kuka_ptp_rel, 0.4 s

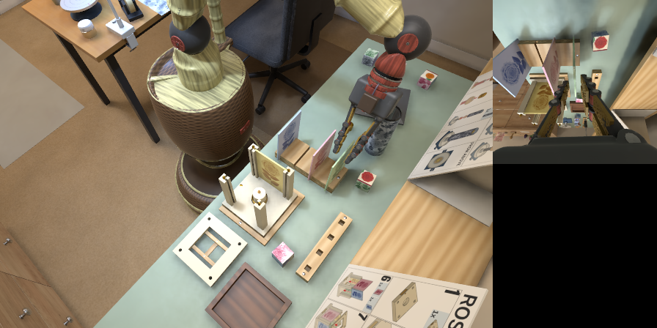R joints 0 12 29 77 -28 70 107, 622 -118 159, -8 -45 -89, 99 -10 -4, 26. Torso joints 73. Camera 723 -582 848, -35 38 -86, 82 57 -9

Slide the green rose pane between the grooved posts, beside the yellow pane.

PTP_REL {A1 0.03, A2 0.25, A3 0.70, A4 0.39, A5 -0.26, A6 -1.22, A7 0.68}
GRIP(13.7)
